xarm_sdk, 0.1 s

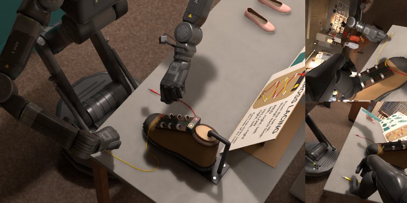R 373 -314 42, -16 1 -99, 2 100 0, 8, tips 17 29 106, 19 59 107, 6 43 74, -10 40 66, -22 39 59. L 490 -98 216, 47 -11 -88, -6 99 -16, 6, tips 17 -31 106, 18 -60 107, 6 -44 74, -10 -40 66, -21 -39 60. Base. Camera 1059 -810 1591, -38 40 -84, 69 72 3
right.set_servo_cartesian([373.2, -314.0, 41.8, 179.9, -9.0, 178.7])
right.set_gripper_position(67)
right.move_thumb(17.4, 28.8, 106.1)
right.move_index(18.6, 59.4, 107.2)
right.move_middle(6.1, 43.3, 73.6)
right.move_ring(-10.0, 40.0, 65.6)
right.move_little(-21.6, 38.6, 59.3)
left.set_servo_cartesian([489.6, -97.9, 216.4, -169.7, 27.0, -171.9])
left.set_gripper_position(53)
left.move_thumb(17.3, -30.7, 106.2)
left.move_index(18.3, -59.5, 107.1)
left.move_middle(6.1, -43.9, 73.8)
left.move_ring(-9.8, -40.0, 65.5)
left.move_little(-21.2, -39.3, 59.6)
base.move(0.0, 0.0, 0.0)

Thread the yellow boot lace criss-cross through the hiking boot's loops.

right.set_servo_cartesian([372.6, -314.7, 31.5, 179.9, -8.9, 178.7])
right.set_gripper_position(20)
right.move_thumb(17.4, 33.8, 104.1)
right.move_index(18.6, 56.4, 105.2)
right.move_middle(6.1, 43.3, 72.6)
right.move_ring(-10.0, 39.9, 64.6)
right.move_little(-20.6, 39.6, 58.3)
left.set_servo_cartesian([491.2, -99.8, 206.3, -169.6, 27.0, -171.9])
left.set_gripper_position(51)
left.move_thumb(17.5, -31.9, 106.4)
left.move_index(18.0, -61.3, 108.1)
left.move_middle(6.1, -44.1, 74.3)
left.move_little(-21.0, -39.3, 60.2)
base.move(-0.3, 0.0, 0.0)
